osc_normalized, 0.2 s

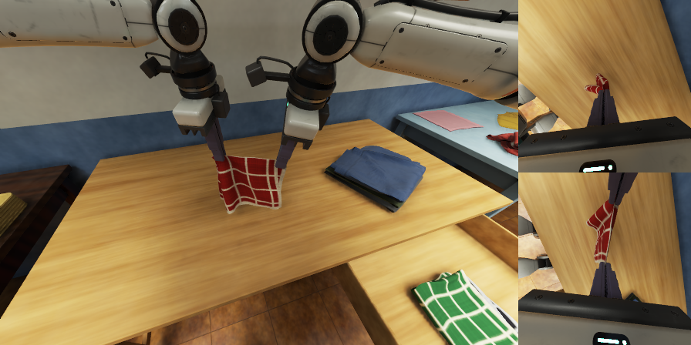R 479 -54 1028, 23 12 -96, 96 -17 21, 2. L 507 98 1030, 20 -3 -98, 97 -16 20, 2. Base. Head 0 42. Camera 154 0 1287, 74 0 -67, 0 -100 0

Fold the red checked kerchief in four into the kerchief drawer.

[0.000, 0.000, 0.000, 0.000, 0.000, 0.000, 1.00, 0.001, -0.006, -0.001, 0.000, 0.000, 0.000, 0.99, 0.000, 0.000, -0.188, 0.000, 0.000]
